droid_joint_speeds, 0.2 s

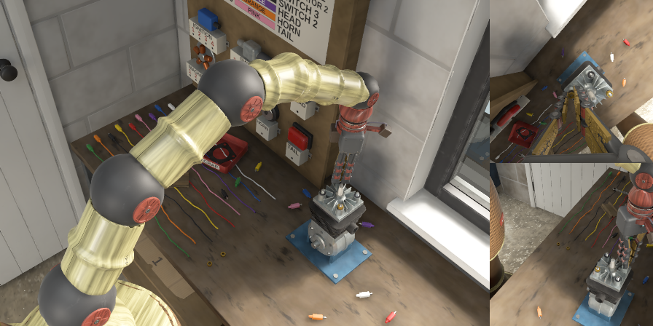R joints 30 35 23 65 1 57 -137, 653 -357 263, 0 1 -100, -96 -28 -1, 11. Torso joints 334. Base. Camera -320 -410 1306, 65 21 -73, 32 -95 2

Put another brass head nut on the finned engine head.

[0.00, 0.01, 0.00, -0.01, 0.00, -0.01, 0.00, 0.94, 0.000, 0.000, 0.000, 0.00]
